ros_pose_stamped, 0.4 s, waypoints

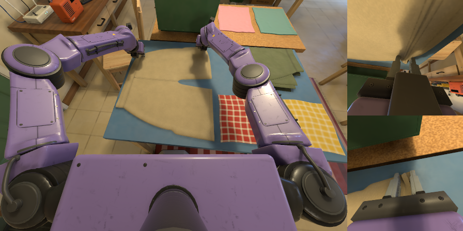R 808 -184 800, 68 -7 -73, -10 -99 0, 28. L 733 202 800, 59 -6 -81, 10 100 0, 27. Base. Head 0 66. Camera 85 0 1288, 42 0 -91, 0 -100 0
right_pose: {position: {x: 0.8082, y: -0.1843, z: 0.8004}, orientation: {x: 0.929, y: -0.047, z: 0.367, w: 0.019}}
right_gripper: {position: 0.0275}
left_pose: {position: {x: 0.7329, y: 0.2015, z: 0.8004}, orientation: {x: 0.046, y: 0.949, z: -0.014, w: 0.311}}
left_gripper: {position: 0.0267}
base: {forward: 0.0000, left: 0.0000, turn_left: 0.000}
head: {pan: -0.001, tilt: 1.153}

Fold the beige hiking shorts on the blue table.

right_pose: {position: {x: 0.8095, y: -0.1784, z: 0.7943}, orientation: {x: 0.930, y: -0.046, z: 0.364, w: 0.018}}
right_gripper: {position: 0.0158}
left_pose: {position: {x: 0.7336, y: 0.1954, z: 0.7968}, orientation: {x: 0.049, y: 0.950, z: -0.015, w: 0.309}}
left_gripper: {position: 0.0165}
